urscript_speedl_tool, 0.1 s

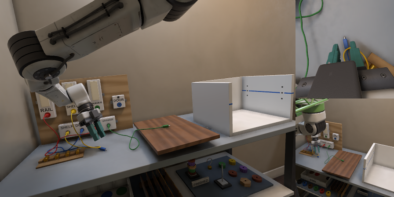R -244 238 613, 38 90 -21, -48 0 -88, 26. Base. Camera 305, -1 14 99, 100 10 0

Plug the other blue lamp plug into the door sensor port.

speedl(in_tool([0.002, 0.000, 0.026, 0.00, 0.00, 0.00]), a=5)
rq_move(185)
set_base([0.000, 0.000, 0.00])
